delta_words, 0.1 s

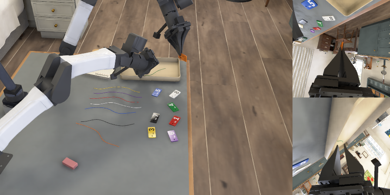R 10 762 1095, 54 55 64, -44 -46 77, 15. L 140 661 1081, 38 67 -64, 86 0 51, 2. Camera 795, 1 64 77, 100 -1 0

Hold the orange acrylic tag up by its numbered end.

R left 2 up 5 near 1 tipnear 3 ccw 3 tipright 5 L right 0 close 2
